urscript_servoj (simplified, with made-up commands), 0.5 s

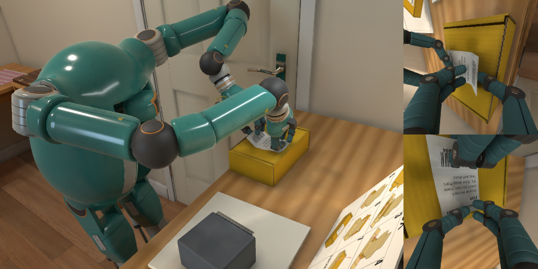R joints 95 26 -67 71 99 -65 -16, 521 133 972, 0 52 -85, 22 83 51, 4, tips 0 -10 145, 12 11 147, -12 11 146. L joints 99 73 -86 143 51 -70 87, 431 144 983, 60 -15 -79, -76 21 -62, 17, tips 0 19 145, 12 -15 147, -12 -16 146. Torso joints 468. Base. Camera 719 -694 1503, -42 75 -51, 89 44 -9
right: servoj([1.6644, 0.4485, -1.1750, 1.2422, 1.7203, -1.1391, -0.2806])
right: rq_move(248)
right: set_thumb([0.000, -0.010, 0.145])
right: set_index([0.012, 0.011, 0.147])
right: set_middle([-0.012, 0.011, 0.146])
left: servoj([1.7194, 1.2793, -1.4989, 2.4887, 0.8852, -1.2257, 1.5175])
left: rq_move(220)
left: set_thumb([0.000, 0.019, 0.145])
left: set_index([0.012, -0.015, 0.147])
left: set_middle([-0.012, -0.016, 0.146])
set_torso([0.468])
set_base([0.000, 0.000, 0.0000])

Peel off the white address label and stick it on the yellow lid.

right: servoj([1.6516, 0.4402, -1.1846, 1.2306, 1.7081, -1.1326, -0.2886])
right: rq_move(210)
right: set_thumb([0.000, -0.029, 0.150])
right: set_middle([-0.012, 0.011, 0.147])
left: servoj([1.7606, 1.2876, -1.4867, 2.4680, 1.0371, -1.2271, 1.4555])
left: rq_move(224)
left: set_thumb([0.000, 0.017, 0.144])
left: set_index([0.012, -0.016, 0.147])
